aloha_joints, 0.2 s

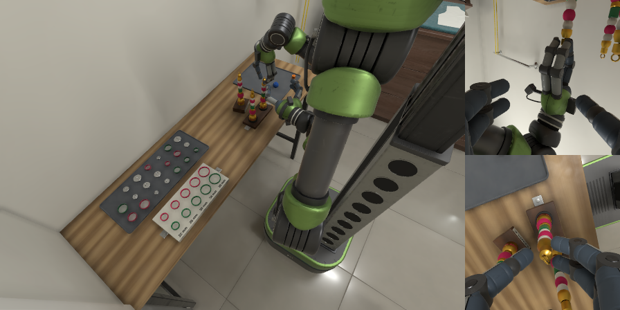R joints -25 -4 131 -24 -94 -149, 429 -108 1005, 0 0 -100, -97 26 0, 19, tips 0 -19 145, 12 17 147, -12 18 147. L joints -76 -37 125 -91 -68 2, 316 -40 1054, 66 -75 0, 75 66 0, 72, tips 0 45 146, 12 -44 146, -12 -43 147. Torso joints 683. Base. Camera 29 603 1629, 38 -42 -82, -82 -57 -8
[-1.333, -0.648, 2.187, -1.582, -1.186, 0.036, 0.57, 0.000, 0.045, 0.146, 0.012, -0.044, 0.146, -0.012, -0.043, 0.147, -0.434, -0.063, 2.293, -0.423, -1.645, -2.607, 0.15, 0.000, -0.019, 0.145, 0.012, 0.017, 0.147, -0.012, 0.018, 0.147, 0.683, 0.000, 0.000, 0.000]

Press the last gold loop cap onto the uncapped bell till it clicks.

[-1.333, -0.648, 2.187, -1.582, -1.186, 0.036, 0.57, 0.000, 0.045, 0.145, 0.012, -0.043, 0.146, -0.012, -0.043, 0.147, -0.424, -0.071, 2.299, -0.393, -1.625, -2.645, 0.15, 0.000, -0.018, 0.145, 0.012, 0.018, 0.146, -0.012, 0.017, 0.147, 0.683, 0.000, 0.000, 0.000]
